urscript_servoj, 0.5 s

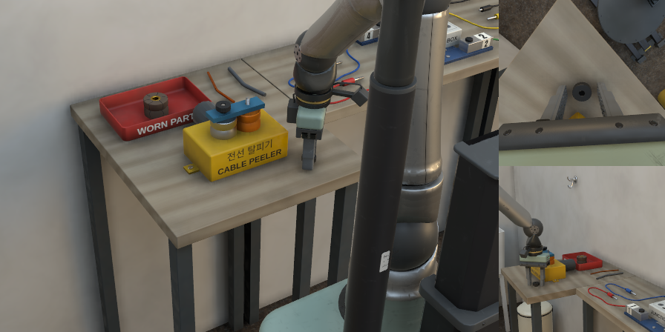R joints 29 3 19 133 -1 45 -59, 370 -62 16, 0 0 -100, -76 64 0, 44. Torso joints 391. Camera -680 709 911, 70 -42 -58, -51 -86 1
servoj([0.5102, 0.0529, 0.3306, 2.3143, -0.0181, 0.7796, -1.0376])
rq_move(152)
set_torso([0.391])

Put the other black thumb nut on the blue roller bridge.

servoj([0.5100, 0.0526, 0.3304, 2.3152, -0.0181, 0.7789, -1.0376])
rq_move(218)
